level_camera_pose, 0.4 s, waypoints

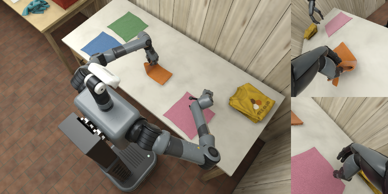R 328 1318 617, 0 100 1, 45 -1 89, 38, tips 16 20 123, 26 74 124, 6 74 125, -15 74 121. L -21 1337 943, -13 99 11, -74 -17 65, 3, tips 17 -41 121, 25 -60 124, 6 -61 125, -13 -54 121. Base. Camera 2230, -4 90 44, 100 4 0
R582830404500600501545499589038t500500500i500500500m500500500r500500500 L495834486487599511426483565003t500500500i500500500m500500500r500500500 B500500500

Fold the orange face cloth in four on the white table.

R582830404500600501545499589037m500500499 L502833480477595520428469563000t504471485i498522490m500512495
